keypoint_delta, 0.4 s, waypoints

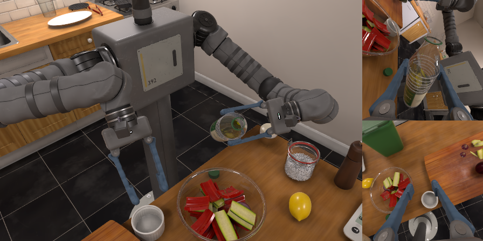R -104 508 384, 28 82 -50, -89 3 -45, 52. L 109 534 619, -97 25 1, -19 -76 62, 76. Camera 728, -4 63 78, 100 6 0

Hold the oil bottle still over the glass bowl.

R500500500500500500500500500 L525488554498542473516480440
